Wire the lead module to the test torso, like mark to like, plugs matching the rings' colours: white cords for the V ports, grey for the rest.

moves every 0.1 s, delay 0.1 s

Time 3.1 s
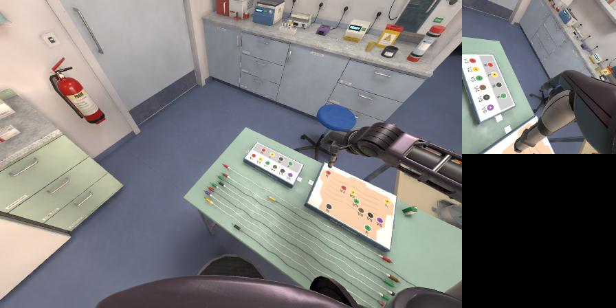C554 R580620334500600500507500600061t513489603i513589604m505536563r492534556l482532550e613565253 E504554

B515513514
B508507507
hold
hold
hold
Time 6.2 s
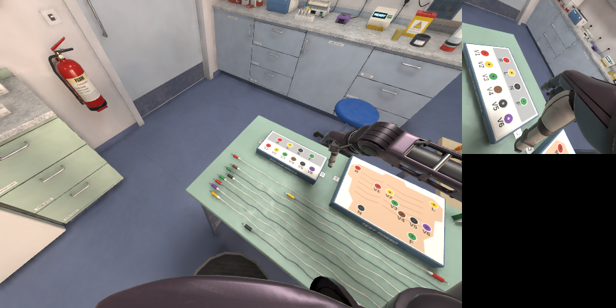C554 R580620335500600500506500600061t513489603i513589604m505536563r492534556l482532550e613565254 E504554

E446494
E413491
E385488
E366486
E360485
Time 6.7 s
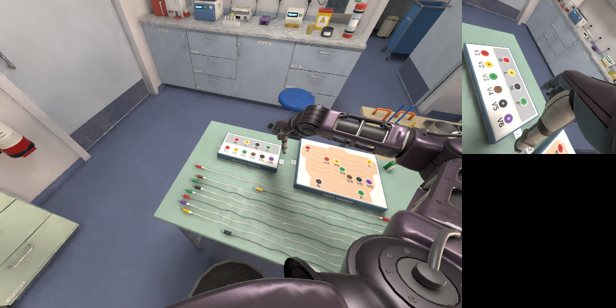C552 R533621358500600500467500595061t513489603i513589604m505536563r492534556l482532550e595566296 E481552

E368486
E389489
E421492
hold
hold
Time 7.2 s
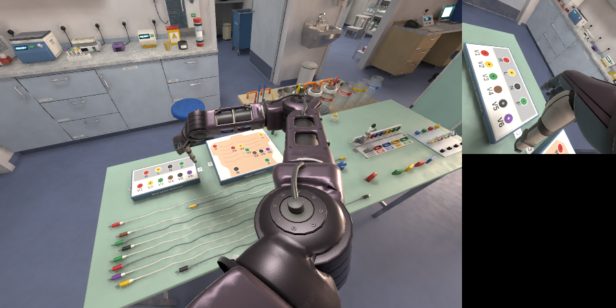C548 R453622353500600500419500558061t513489603i513589604m505536563r492534556l482532550e539567338 E446548

hold
hold
hold
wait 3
R501501500499500499500
R504503503498501498500
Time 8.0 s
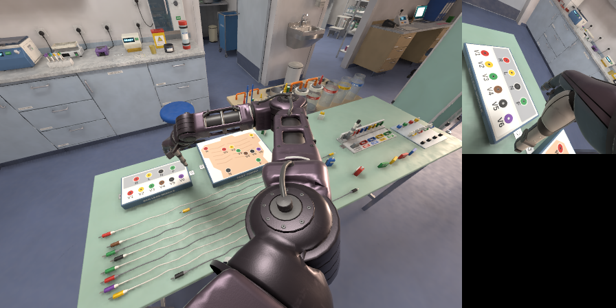C548 R448622351500600500416500555061t513489603i513589604m505536563r492534556l482532550e534567340 E444548

R507505507497502497500e504506498
R511508510495503496500e506509497
R515511513493503496500e505508497
R518512515491504495500e507507497
R522512516489504495500e508509496
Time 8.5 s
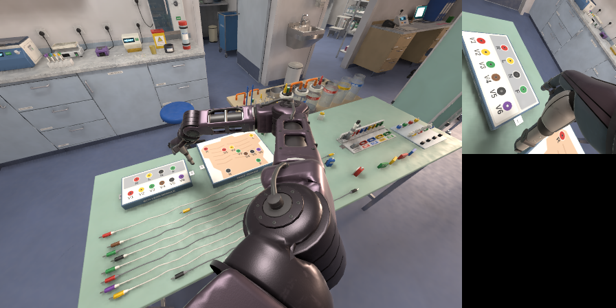C548 R454627356506599490419511558061t513489603i513589604m505536563r492534556l482532550e536571339 E444548

R526513517487504496500e510510495
R529512517486504498500e512510494
R532510517485505501500e512509494
R534508517485505503500e514508493
R536504517486505506500e514508493
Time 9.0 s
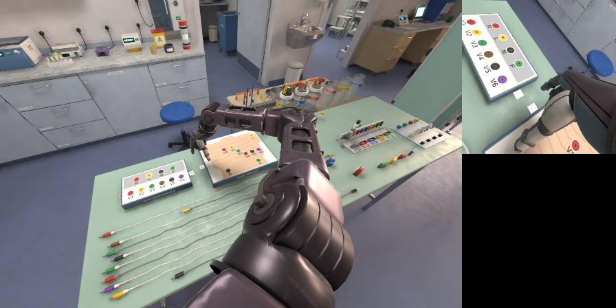C548 R471634366506592461425530559061t513489603i513589604m505536563r492534556l482532550e543576335 E444548

R537500517487505508500e515506492
R538496518489505511500e515504492
R539493519492506513500e515503493
R538490519495506514500e515502492
R537487519498506514500
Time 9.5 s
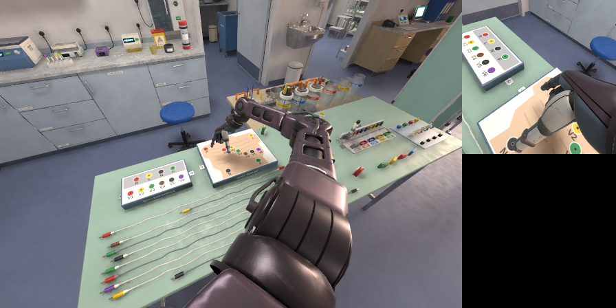C548 R489632375486583446425527560061t513489603i513589604m505536563r492534556l482532550e550578332 E444548

R535485518500506514500
R532484516502506513500
R528484514504506511500e510497495
R524486511504505509500e508496496
R519488509504504507500e505497498
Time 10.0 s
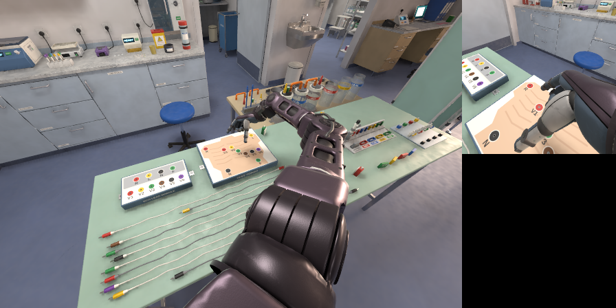C548 R506624385460577451428507569061t513489603i513589604m505536563r492534556l482532550e556577328 E444548

R513491506503502505500e502498498
R506495502502501502500
R502498499
hold
R499499498
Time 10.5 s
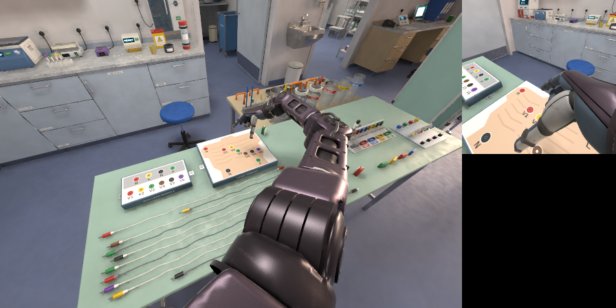C548 R511621388454577455430500571061t513489603i513589604m505536563r492534556l482532550e558576327 E444548

hold
R499500497500502500500t500506501i500494501
R503501493499507500500t500512501i500489501
R508502488499513501500t500513501i500485501e525512476
R512501485500517501500t500513500i500487500e531515468
R514500484500519501500t500512500i500487500e530513465
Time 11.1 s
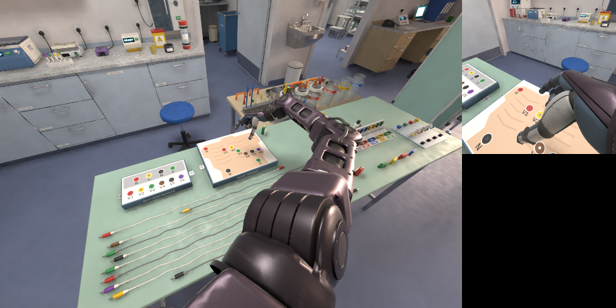C548 R513622385449576459438500578045t513500605i513578605m505536563r492534556l482532550e565579322 E444548

R514500483500519501500t500513500i500488500e526514464
R514501483500519501500t500513500i500488500e521518463
R514502483499519501500t500511500i500488500e516520463
R513502484499519501500t500508500i500495500e511520464
R511502485500519501500t500508500i500495500e507521466
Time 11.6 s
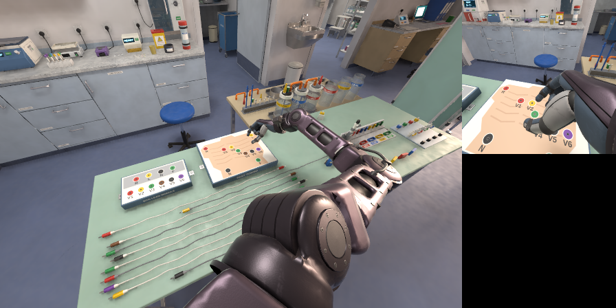C548 R520622378437575480469500595018t513517605i513559605m505536563r492534556l482532550e578587302 E444548

R509501486500519500500t500503500i500497500e503522468
R508501488499518500500i500498500e499521472
R506501490499516501500t501511497i501488497m500501498r500500499l500501499
R503501494500510501500t500501500i500499500m500501500r500500499l500501500
R500501498500504500500t501515495i502486495m500500498l500501499
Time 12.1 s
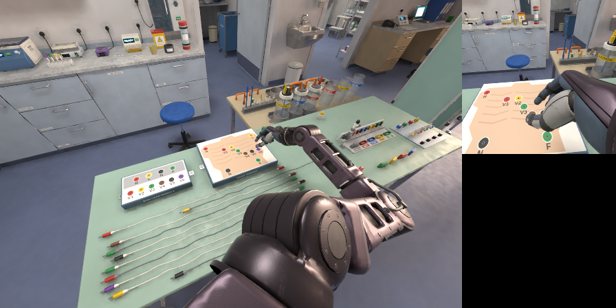C548 R526623372433574502503500600008t513525604i513553605m505536563r492534556l482532550e580597285 E444548

Rt499496501i499505501m500500501r500500501l500500501
hold
hold
R499499499
R500499499500499497500
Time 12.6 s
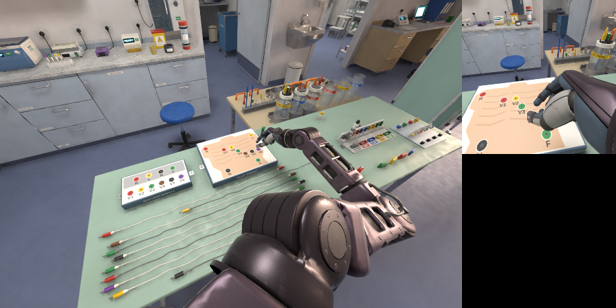C548 R526623372433574504507500600007t512526604i513553605m505537563r492534556l482533550e580598284 E444548

R503500499501497491500e498502503
R504500500502496486500
R504499499502496484500r500500499e500498506
R505499499502495483500e498499506
R506498499503495482500e499498506
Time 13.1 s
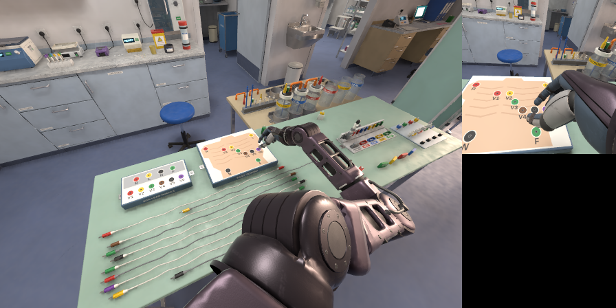C548 R529623371447585503501497600008t512525604i513553605m505537563r492534556l482533550e580597286 E444548

R506498499503495482500e501495506
R507499498502495482500e499498506
R508499498502495483500e499498505
R508499499502495483500
R508499499502495482500
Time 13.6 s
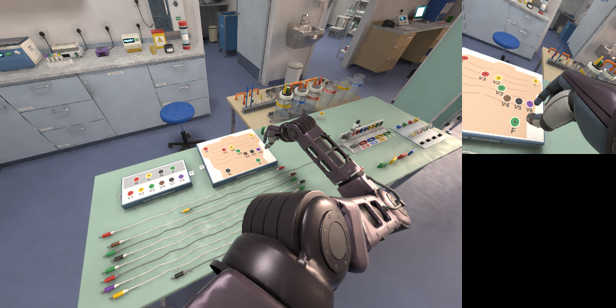C548 R534623371477597504491494599008t512525604i513553605m505537563r492534555l482533550e579596288 E444548

R508500498502495482500
R507500498503495482500
R506500498503495483500
R506499498502495483500
R506500498502496482500
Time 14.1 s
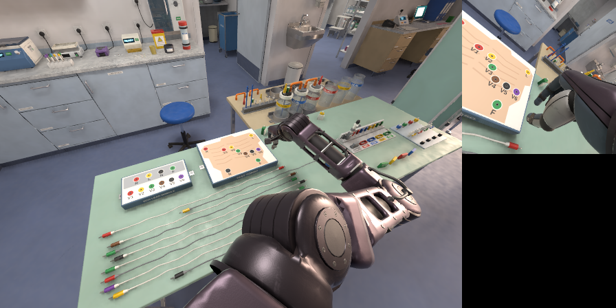C548 R540623370508599508479494598008t512525604i513553605m505537563r492534555l482533550e582591291 E444548

R505500499502496482500
R504500499502495483500
R503501498503495484500
R503501498502496485500e498501504
R502500499501497489500
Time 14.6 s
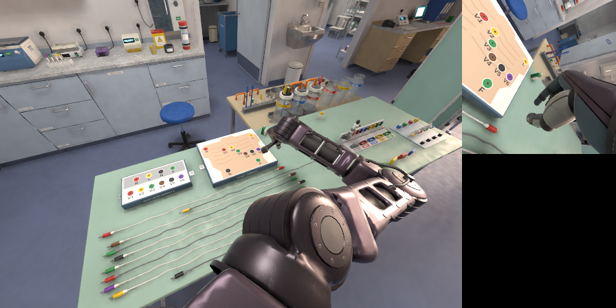C548 R545623370538591514470498595008t512525604i513553605m505537563r492534555l482533550e583586294 E444548

R500499500501498494500e498504501
hold
R499500499
hold
hold
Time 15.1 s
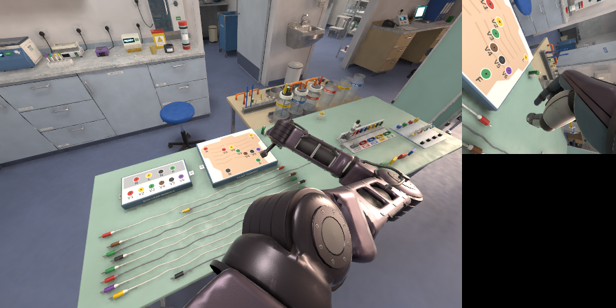C548 R546623370547586517467500594008t512525604i513553605m505537563r492534555l482533550e582587294 E444548

hold
R498500499
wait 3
R513501500
R529504500501500499500e505507479
R541506499501499497500e502518470
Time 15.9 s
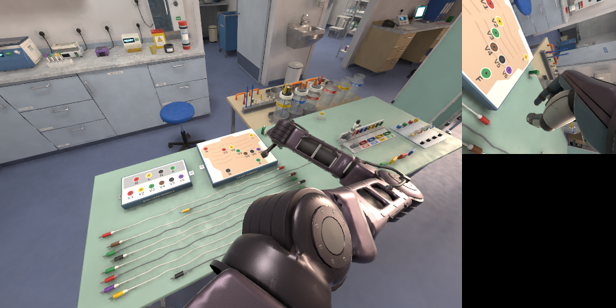C548 R548623370547587517467500594008t512525604i513553605m505537563r492534555l482533550e583587293 E444548

R548507499502499496500e497525467
R551508497502499496500e494527467
R550509494502499496500e491526471
R549510490502499495500e492520472
R549511487502499495500e493514474
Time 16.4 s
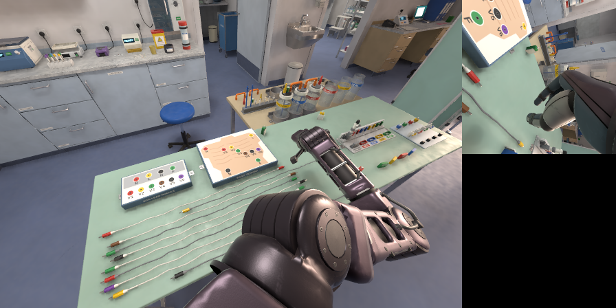C548 R573628369552583520465500594008t512525604i513553605m505537563r492534555l482533550e581599276 E444548

R547512483502499496500e497507475
R546512480502499496500e497506476
R545513477502499495500e499502476
R543515476501499495500e498501478
R541517473501499495500e497501480
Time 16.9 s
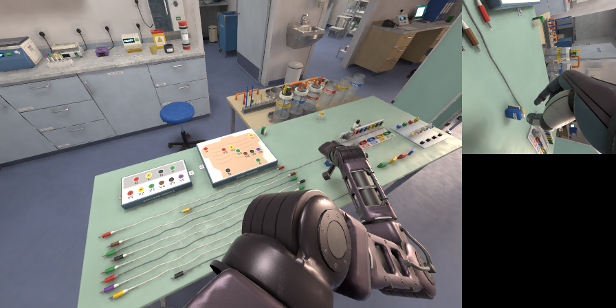C548 R600634360557579524463499593008t512525604i513553605m505537563r492534555l482533550e579603262 E444548

R537519471502499496500e498499480
R532522469502499496500e495503481
R527524468501499495500e494503482
R520522472501499495500
R514518477501500496500
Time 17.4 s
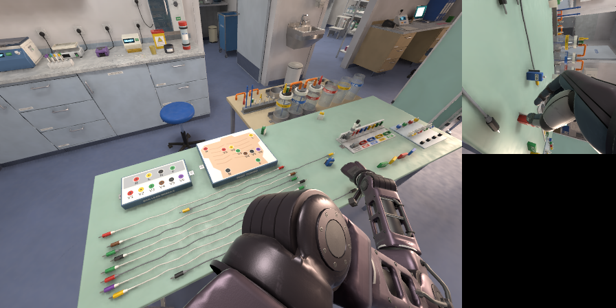C548 R620646344563573527461500592008t512525604i513553605m505537563r492534555l482533550e576604251 E444548

R507510487
R502503496
hold
R498499500
R498500500
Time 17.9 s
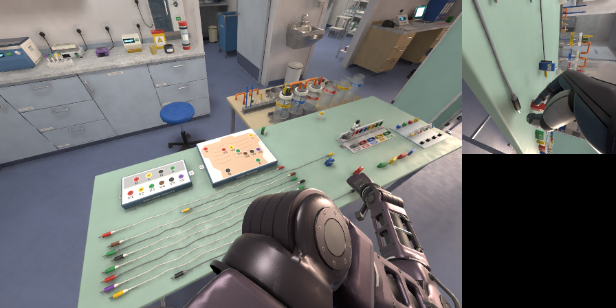C548 R624651338565571528461500592008t512525604i513553605m505537563r492534555l482533550e576603248 E444548

R500510502500499500500
R502521504
R502521503
R500515502
R498507500
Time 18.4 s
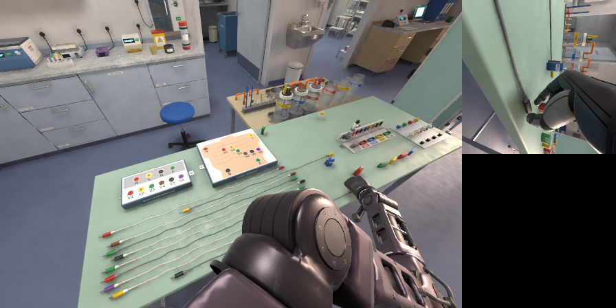C548 R625658339565571528460500592008t512525604i513553605m505537563r492534555l482533550e577603251 E444548

R498502499500499500500
hold
Rt500505500i500497500
hold
R498499500t501505500i501496500
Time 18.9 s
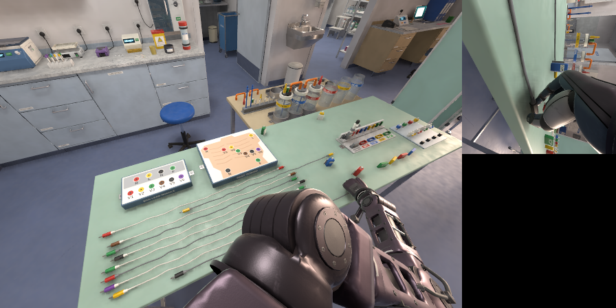C548 R625660339564571529459500591007t512525604i513553605m505537563r492534555l482533550e578603252 E444548

Rt501505500i501496500
Rt500501500i500499500
Rt501505498i501495498m500500499l500500499
Rt501509497i501491497m500500497r500500497l500500498
Rt501510496i501490496l501500498
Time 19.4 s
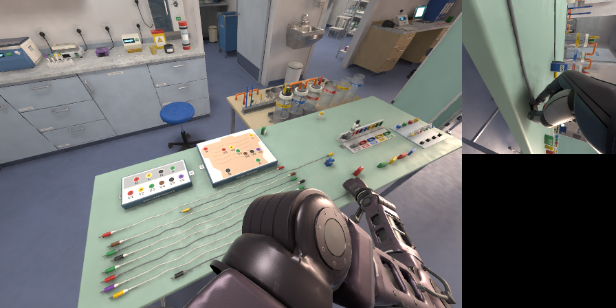C548 R625660339564571529459500591002t512529605i513551605m505537563r492534555l482533550e578603252 E444548

R499498500t501506498i501493498m500500497l501500498
R498494500t501503499i501496499m500500497r500500498l501500498
R498487500r500500498l500500498
R499479500500500499500t500504499m500500497r500501498
R499477500l500501499
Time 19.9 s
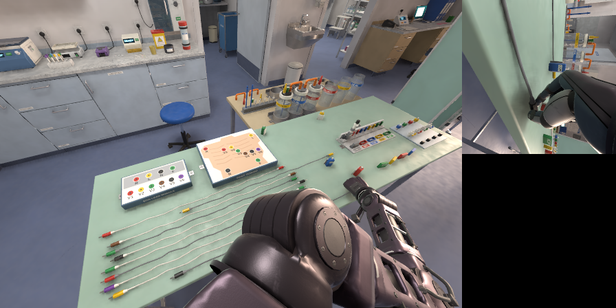C548 R625657339564571529459500591002t513529604i513550605m505537558r492534552l482533547e578602251 E444548

R498484500
hold
hold
hold
R488491506501499506500t501508498i501492498l500500499e501500502
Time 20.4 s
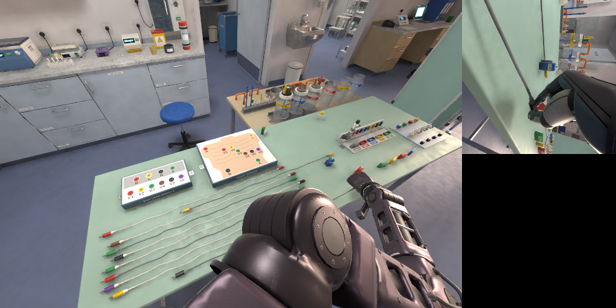C548 R625651339565571529459500591002t512529604i514550605m506537556r492535550l482534546e578601249 E444548

R477483513502498512500t501510497i501491497m500500499r500501498l500500498
R468477519502498515500m500500498e500501506
R462475521502498517500t501510497i501491497e498506509
R458476522502498518500m500500498r500501498l500501499e494512512
R457479521502499518500t501511496i501490496m500501498l500501499e492515515
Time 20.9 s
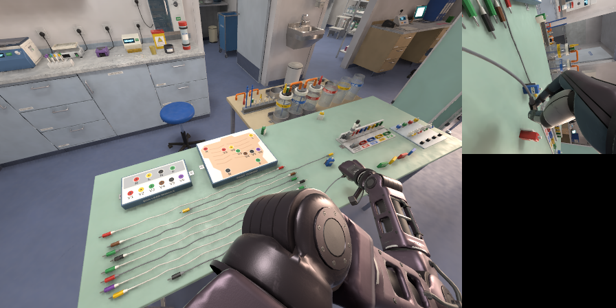C548 R610642348545583533458487590001t512530604i513550605m506537554r492535549l482534544e578601251 E444548

R454481520502500519500t501510497i501491497e492513515
R453485519501501519500e494510514
R452487518500501519500t501511497i502490497e494509515
R451489517499502519500t501513495i502487495
R451491516499502518500t502515494i503485494
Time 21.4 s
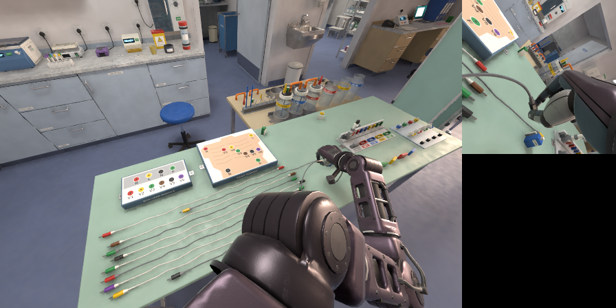C548 R585634358514593534467472590001t512530604i513550605m506538553r492536547l482535543e574608259 E444548

R450492515498503518500t502517493i503483493
R450493513497503518500t503519492i504481492e492509516
R449493511496503518500t503521491i503479490
R449494508495503518500
R448495505494503518500i504480491
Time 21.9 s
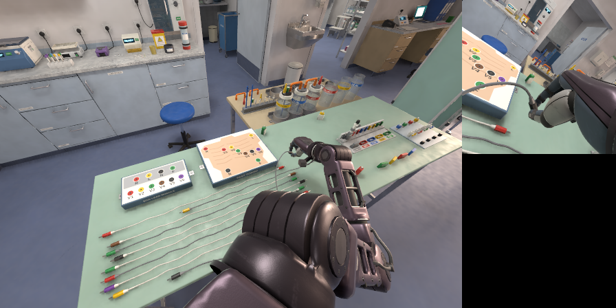C548 R557630365484594528482469593000t512531604i513549605m506538553r492536547l482535543e569614267 E444548

R447497502493502517500
R448498500493502516500
R447498497492501517500
R448499495491501517500
R448501494490500516500e483509509
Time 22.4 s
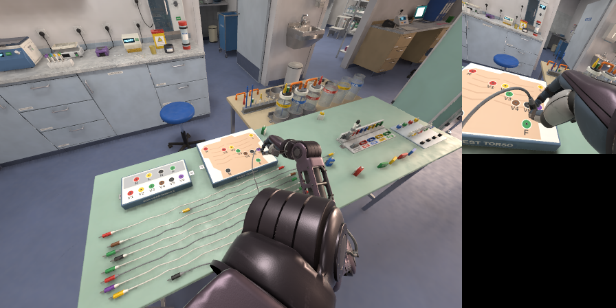C548 R529628365455588517495479598000t512531604i513549605m506538553r492536547l482535543e559621274 E444548

R448503493490499516500e488506508
R449506493490498516500
R452509493490498515500
R462517494492498512500t503518493i503483493l500500499
R475524496494497510500t503511496i502489496
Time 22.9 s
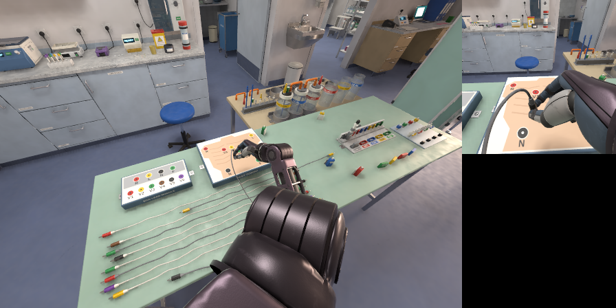C548 R501631361432573500496496600000t512531604i513549605m506538553r492536547l482535543e549626278 E444548

R488524498496498506500t502509497i501492497
R496520499
R499511499
hold
hold
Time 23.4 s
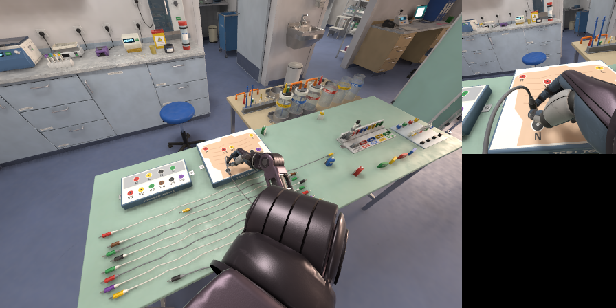C548 R497641360427568495494500600001t513531604i513550605m506538553r492536547l481535542e545629276 E444548

hold
hold
hold
R500499500
hold
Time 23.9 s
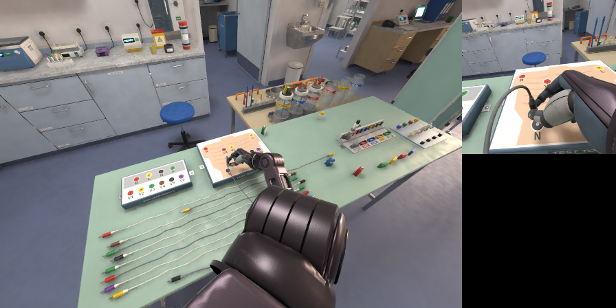C548 R497641360427568496494500600001t513531604i513550605m506538553r492536547l481535542e545629276 E444548

hold
hold
hold
hold
hold
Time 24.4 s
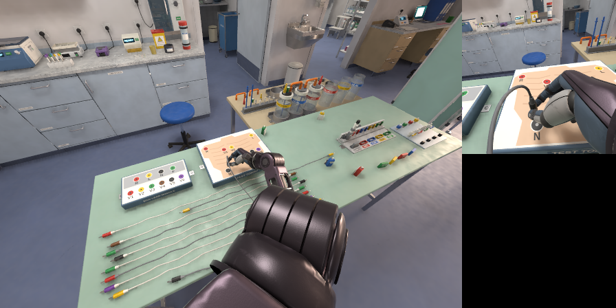C548 R497641361427568496494500600001t513531604i513550605m506538553r492536547l481535542e545629276 E444548

hold
hold
hold
hold
hold
